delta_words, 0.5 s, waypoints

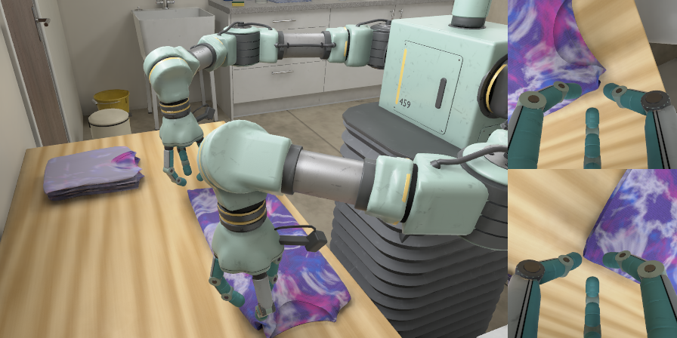R -145 446 775, 9 100 3, 36 0 -93, 30, tips 0 -23 146, 20 11 146, -20 12 147. L 0 446 413, 9 100 4, 36 0 -93, 30, tips 0 24 146, 20 -12 146, -20 -11 146. Base. Camera 509, 0 49 87, 100 0 0

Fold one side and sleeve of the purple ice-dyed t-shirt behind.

R left 10 down 33 away 5 tipaway 1 tipright 1 open 2t500499500i501501500m499501500 L left 2 down 33 near 11 tipaway 1 tipright 1 open 1t500500500i501500500m499500500
